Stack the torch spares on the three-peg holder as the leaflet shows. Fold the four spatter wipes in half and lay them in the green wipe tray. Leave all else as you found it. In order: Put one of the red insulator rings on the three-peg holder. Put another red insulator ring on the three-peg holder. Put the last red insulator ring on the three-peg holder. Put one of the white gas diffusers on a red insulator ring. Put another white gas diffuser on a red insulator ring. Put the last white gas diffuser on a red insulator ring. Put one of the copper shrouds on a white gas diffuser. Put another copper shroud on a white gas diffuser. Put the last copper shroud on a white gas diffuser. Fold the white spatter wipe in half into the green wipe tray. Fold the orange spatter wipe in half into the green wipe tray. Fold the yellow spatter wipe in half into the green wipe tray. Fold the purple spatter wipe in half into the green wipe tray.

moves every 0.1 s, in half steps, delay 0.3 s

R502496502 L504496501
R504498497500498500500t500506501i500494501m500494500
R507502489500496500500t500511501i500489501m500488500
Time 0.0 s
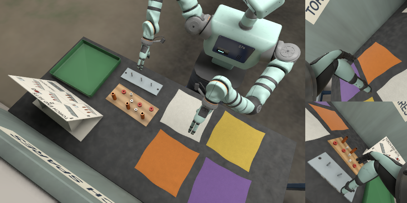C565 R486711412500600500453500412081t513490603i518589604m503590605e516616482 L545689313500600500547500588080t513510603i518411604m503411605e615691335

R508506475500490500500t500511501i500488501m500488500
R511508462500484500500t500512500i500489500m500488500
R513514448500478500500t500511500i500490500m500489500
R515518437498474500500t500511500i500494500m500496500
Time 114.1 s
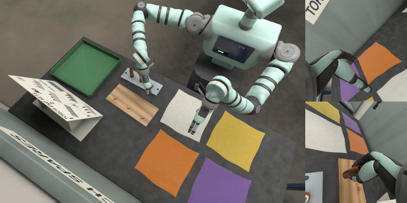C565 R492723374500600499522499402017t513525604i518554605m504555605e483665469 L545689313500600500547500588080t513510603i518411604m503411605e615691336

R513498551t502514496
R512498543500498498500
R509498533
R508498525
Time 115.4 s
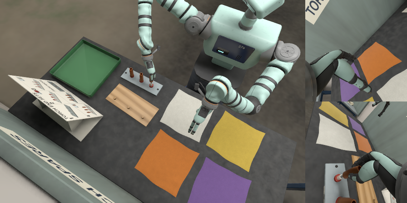C565 R497724397501600499524499403017t513525604i518554605m504555605e494640480 L546689313500600500547500588080t513510603i518411604m503411605e615691336

hold
R504498501
R504502501
R504506501
R502510502
R502512502
R502514502
R502514500
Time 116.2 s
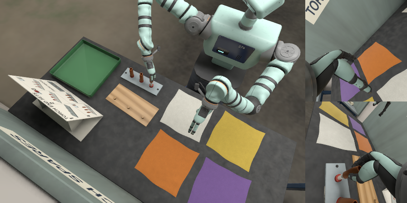C565 R497726397501600499524499403017t513525604i518554605m504555605e494641480 L546689313500600500547500588080t513510603i518411604m503411605e615691336

R504516499
R504516501
R502514502
R502514502
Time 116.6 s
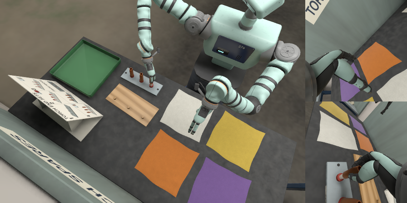C565 R497730397501600499524499403017t513525604i518554605m504555605e492644479 L545689313500600500547500588080t513510603i518411604m503411605e615691336

R502516502
R504514501
R504510501
R502506502
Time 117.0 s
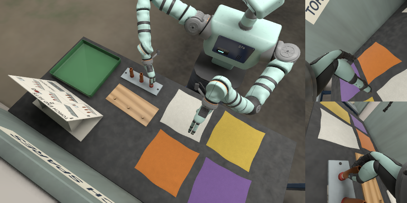C565 R497734397501600499524499403017t513525604i518554605m504555605e491648479 L546689313500600500547500588080t513510603i518411604m503411605e615691336

R502502500
hold
R502496502500500502500
hold
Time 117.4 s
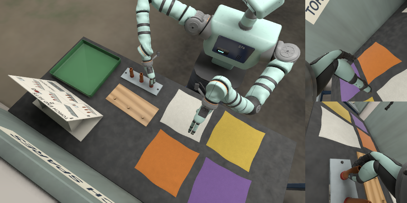C565 R497737397501600499524499403017t513525604i518554605m504555605e490651479 L545689313500600500547500588080t513510603i518411604m503411605e615691336

R504496501
hold
hold
hold
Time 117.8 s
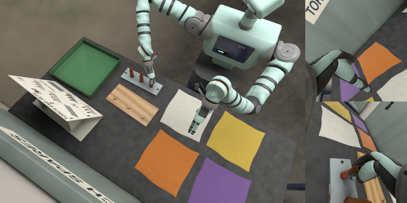C565 R497737397500600500524500403017t513525604i518554605m504555605e489651479 L546689313500600500547500588080t513510603i518411604m503411605e615691336

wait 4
Rt502511497i499493498m500496499
Rt501504499i500497499m500499500
Rt500499500i500501500m500501500
Ri500501500
Rt500498500i500502500m500502500
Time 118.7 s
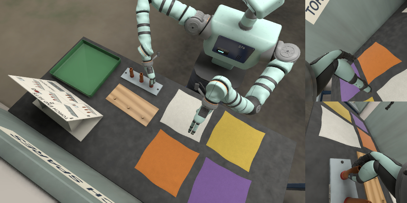C565 R497737397500600500524500403017t513525604i518554605m503555605e489651479 L546689313500600500547500588080t513510603i518411604m503411605e615691336

Rt500498500i500502500m500503500
Rt500495500i500505500m500505500
Rt500489500i500510500m500510500
Rt500489500i500511500m500510500
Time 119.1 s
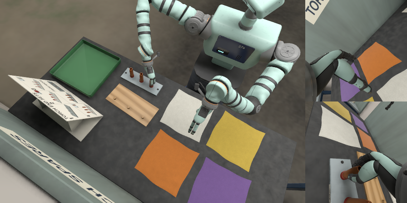C565 R497737397500600500524500403021t513523604i518556605m503556605e489651479 L546689313500600500547500588080t513510603i518411604m503411605e615691336

hold
Ri499504500m500504500
hold
hold
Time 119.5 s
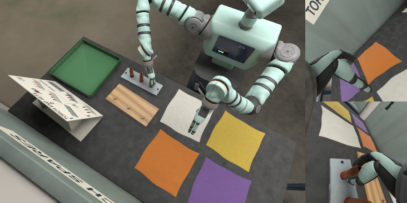C565 R497737397500600500524500403040t513513604i518566605m503566605e489651479 L546689313500600500547500588080t513510603i518411604m503411605e615691336

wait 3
R502490500t500497500i500502500m500502500
R502482500
R504472501i500502500
R504464501
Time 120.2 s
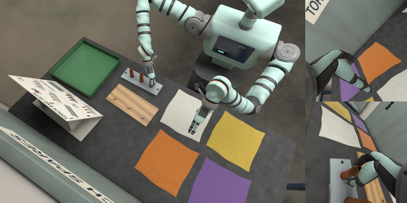C565 R497737397500600500524500403045t513511604i517568605m503569605e489651479 L546689313500600500547500588080t513510603i518411604m503411605e615691336

R504454501
R504444499
R509444493500504500500
R518452485500508500500
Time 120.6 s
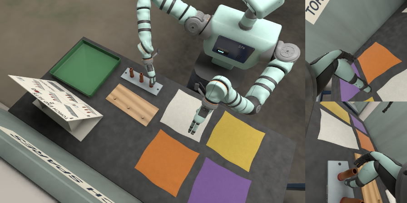C565 R497731397500600500524500403050t513508604i518570605m503570605e491646479 L546689313500600500547500588080t513510603i518411604m503411605e615691336

R528472472502516500500
R539492460502524498500
R542502454500528498500
R544504451498532500500e453626480
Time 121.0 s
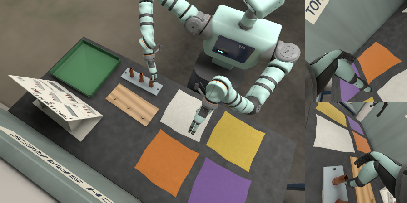C565 R499720394500600500519500402050t513508604i518570605m503570605e495638479 L546689313500600500547500588080t513510603i518411604m503411605e615691336

R542504452498532502500e458628462
R545504449498532500500
R545504449500532500500
R546504451500530502500
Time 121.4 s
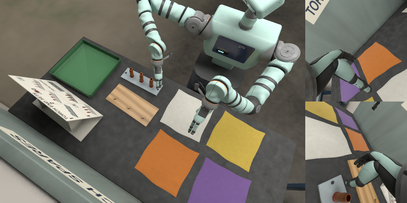C565 R507721385501600501501501400050t513508604i518570605m503570605e487656477 L545689313500600500547500588080t513510603i518411604m503411605e615691336

R546506451500530502500
R546506451500530500500
R544506453498530500500
R542510458498528502500
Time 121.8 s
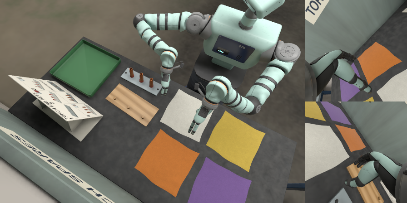C565 R517723372500600500474500403050t513508604i518570605m503570605e482679460 L546689313500600500547500588080t513510603i518411604m503411605e615691336

R534524471500522502500
R526540484500514500500
R516550498500506500500
R509552505
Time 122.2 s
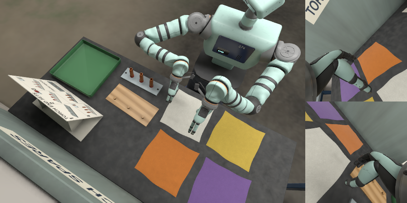C565 R526725363500600500456500410050t513508604i518570605m503570605e484690438 L545689313500600500547500588080t513510603i518411604m503411605e615691336

R505544507
R505532507
R505522505
R504514501
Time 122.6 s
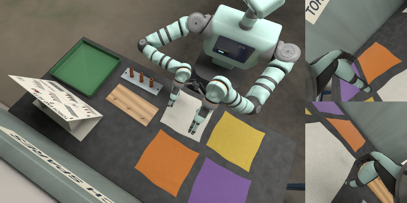C565 R529737361500600500451500413050t513508604i518570605m503570605e487698434 L545689313500600500547500588080t513510603i518411604m503411605e615691336

R502506502
R502500502
hold
hold
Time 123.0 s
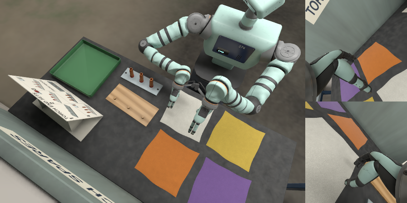C565 R530742362500600500451500413050t513508604i518570605m503570605e489702436 L546689313500600500547500588080t513510603i518411604m503411605e615691336

hold
L510508501498498502500e513506492
L524538499492494503500e538526482
L543578502488492504500e567550476
L561622520488494504500e599568474
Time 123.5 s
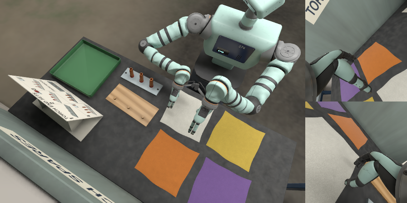C565 R529742362500600500451500413050t513508604i518570605m503570605e489702436 L546689313500600500547500588080t513510603i518411604m503411605e615691336

L580658549494500501500e620574481
L594674578504506497500e628570494
L598658595512510496500e620554503
L585618589516510496500e592536507
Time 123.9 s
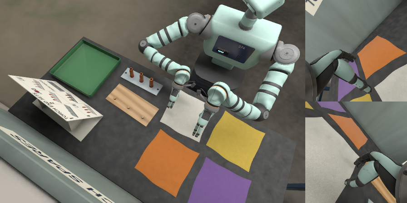C565 R529742362500600500451500413050t513508604i518570605m503570605e489702436 L556711316498600491543509590080t513510603i518411604m503411605e629701331

L553564557514506496500e551518507
L519522521
hold
L500498500
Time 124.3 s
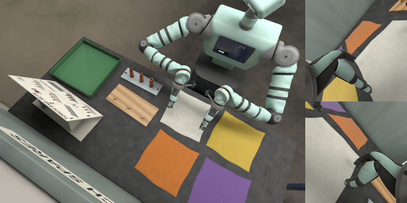C565 R530742362500600500451500413050t513508604i518570605m503570605e489702436 L575741334499600498549502587080t513510603i518411604m503411605e654714331

hold
hold
hold
L502494502
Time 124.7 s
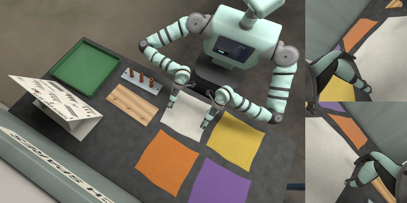C565 R529742362500600500451500413050t513508604i518570605m503570605e489702436 L576743335500600500549500587080t513510603i518411604m503411605e657715332

L503492504
hold
hold
hold
L502498500t500495501i500505501m500506500
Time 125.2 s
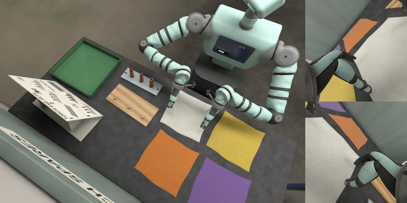C565 R530742362500600500451500413050t513508604i518570605m503570605e489702436 L576743335500600500549500587080t513510603i518411604m503411605e657715332

R502500502 L502500500t500489501i500511501m500511500
R502502502 L502502502i500512501m500512500
R502504502 L502504502t500487500i500512500m500512500
R502506502 L502506502t500497500i500501500m500501500
R502506500 L502508502t500482500i500510500m500506500
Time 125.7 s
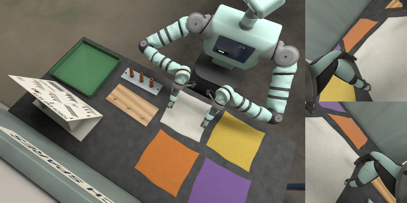C565 R530743362500600500451500413050t513508604i518570605m503570605e489702436 L576743335500600500549500587072t513503605i518419606m504418605e657715332

R502508500498500500500 L502508502t500496500i500503500
R502510502 L502508502
R500510502 L502510502498500500500t500494499i500504499m500504499
R502508502 L502510502t500502500i500500499m500501500
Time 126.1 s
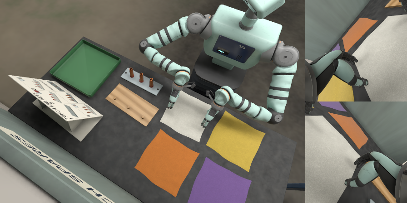C565 R530745362500600500451500413050t513508604i518570605m503570605e489703436 L576745335500600500549500587052t513491605i518428606m504425605e657715332

R502508502 L502510502
R502510502 L502508502i500498500
R502510502 L502508502
R500508502 L502510502
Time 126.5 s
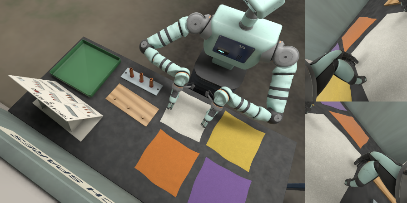C565 R530747362500600499451499413050t513508604i518570605m503570605e490705437 L576748335500600499549501587045t513488605i518431605m504429605e658716333

R500508502498500502500 L502508500
R502508502 L500508502498500502500
R502506500 L502506502
R502504502 L502504502
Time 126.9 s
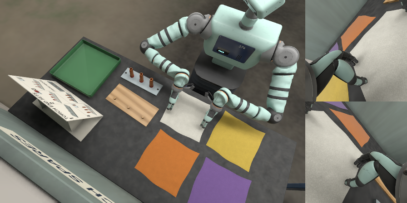C565 R529750362500600499451499413050t513508604i518570605m503570605e490706438 L576750335500600499549501587050t513492605i518430605m504429605e658717334

R502502502 L502502502
L502500500
L502500500
R502498502
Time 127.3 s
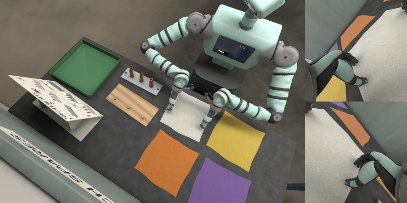C565 R529752362499600499451498413050t513508604i518570605m503570605e491707439 L576752336499600498549502587050t513492605i518430605m504429605e659718334

hold
hold
Rt499500500
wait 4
R502500500 Lt499500499
L502500502
hold
hold
Rt500505500i500495500m500495500 Lt500494500i500506500m500505500
hold
Lt500494501
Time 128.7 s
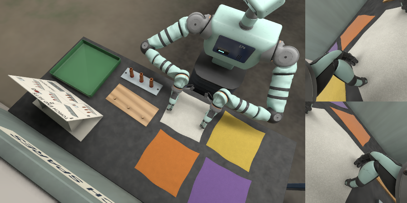C565 R530752362499600499451498413050t513508604i518570605m503570605e491707438 L576752336499600498549502587050t513492604i518430605m504429605e659718334

R500500502t500505500i500495500m500495500 Lt500495500i500505500m500505500
Rt500505500i500495500m500495500 L500500500t500495500i500505500m500505500
Rt500501500i500495500m500495500 Lm500505500
Ri500494500m500495500 Lt500495500i500504500m500505500
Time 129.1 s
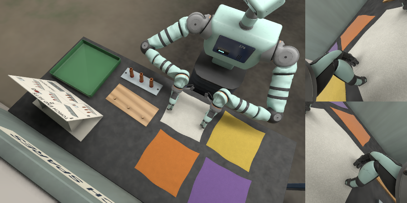C565 R530752362499600499451498413045t512509604i517566605m503567605e491707438 L576752336499600498549502587043t513489604i518435605m504432605e659718334

Ri500494500m500495500 Li500504500m500505500
Ri500494500m500495500 Lt500495500m500506499
Rt500501500i500494500m500495500 Li500504500
Ri500493500m500494500 Lt500494500i500504500m500506500
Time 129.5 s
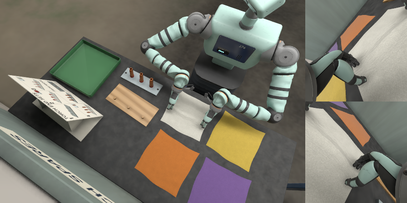C565 R530752362499600499451498413040t513509604i517560606m503563605e491707439 L576752335499600498549502587038t513488604i518440605m504435606e659718334

Ri500493500m500494500 Li500504500m500505500
R502502502i500492499m500494500 Lt500494500i500504500m500504500
Ri500496499m500494500 Lt500499500i500504500m500505500
Rm500494499 Li500504500m500505500
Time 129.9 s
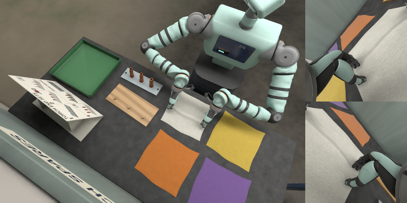C565 R529752362499600498451498413036t513509604i518556606m503558606e491707439 L576752336499600499549501587032t512487605i518445605m504441605e659718334

Rm500496499 Li500504500m500505500
Rt500510499i500492498 Li500504500m500505500
Rt501518498i499488496m501494498 Li500504500m500506500
Rt501524496i499484494m501492497 Li500505500m500506500
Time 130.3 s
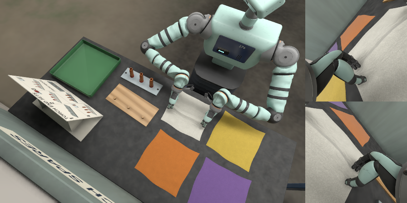C565 R529752362499600498451498413032t513509604i518552606m503554606e491707439 L576752335499600499549501587028t512488605i518449605m504445605e659718334

Rt502521496i499486495m500492497 Li500505500m500501499
Rt501517496i500490497m500493498 Li500505500
Ri500492498m500495499 Li500505499
Rt501511497i499491498m500495500 Li500505499
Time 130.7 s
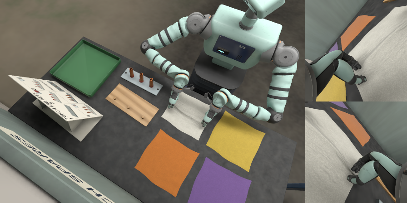C565 R530752362499600499451498413007t513524603i517540602m504547604e491707439 L576752335499600498549502587024t512487605i518454605m504447606e659718334

Rt500513496i498490497m500495500 Lt500493499i500502499m500501500
Rt500514495i497490496m500495499 Lt501486498i499506498m500504499
Rt501516495i498489495m500495499 Lt502478495i499511495m500507498
Rt502518494i499488494m500495499 Lt502476494i499511495m500508497
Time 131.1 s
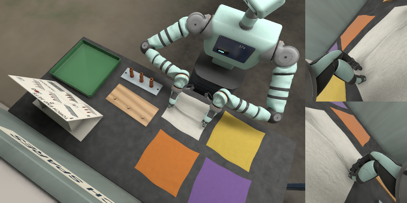C565 R529752362499600498451498413000t514526603i518538603m504541603e491707439 L576752335499600499549502587020t513486605i518459605m504448605e659718334

Rt502519494m501494499 Li499509496m500507498
Lt501486496
Rt502520493m501494498 Lt502486496i499509495m500504500
Lt502485495m500504499
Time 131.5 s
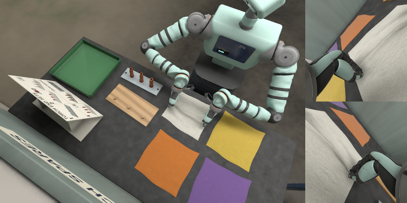C565 R529752362499600498451498413000t513526604i517536603m503538603e491707438 L576753335499600499549502587000t513472602i516465603m504454603e659718334

L502498502t503485495i498509495m500504499
Lt503485495m500504499
hold
hold
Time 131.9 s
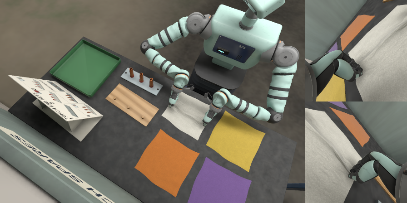C565 R529752362499600498451498413000t513526604i517536603m505538604e491707438 L576753335499600498549502587000t511469602i518465603m504459602e659718334

Lt503486495m500502500
hold
L500500500
Lt504485494m501503499
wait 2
Rt501516495i499494497m499497498 Lt503489497i499505498m500498501
